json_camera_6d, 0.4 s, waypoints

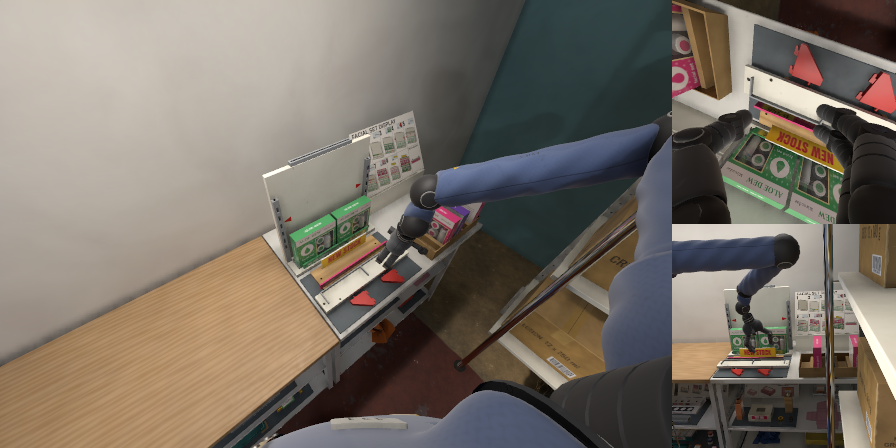R 207 95 918, -2 36 93, -63 72 -29, 84, tips 0 -54 177, 15 52 178, -15 53 178. Base. Camera 1749, -1 -69 -72
{"arm": {"position": [0.207, 0.095, 0.918], "rotation": [0.780, 0.587, -0.215, -0.625, 0.723, -0.294], "gripper": 0.084, "thumb": [0.000, -0.054, 0.177], "index": [0.015, 0.052, 0.178], "middle": [-0.015, 0.053, 0.178]}, "base": [0.000, 0.000, 0.000]}

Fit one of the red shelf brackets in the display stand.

{"arm": {"position": [0.218, 0.153, 0.949], "rotation": [0.556, 0.500, -0.664, -0.829, 0.395, -0.396], "gripper": 0.084, "thumb": [0.000, -0.054, 0.177], "index": [0.015, 0.053, 0.178], "middle": [-0.015, 0.053, 0.178]}, "base": [0.000, 0.000, -0.001]}
